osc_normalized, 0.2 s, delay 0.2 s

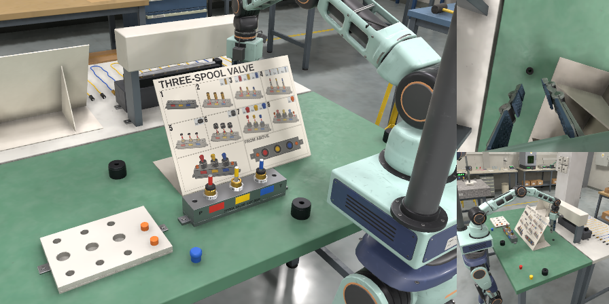R 694 -24 116, 0 -1 -100, -85 -52 0, 42. Base. Camera -436 733 695, 73 -46 -50, -52 -85 2

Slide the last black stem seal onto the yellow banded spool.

[0.015, -0.015, -0.133, 0.000, 0.000, 0.000, 0.40, 0.000, 0.000, 0.000]
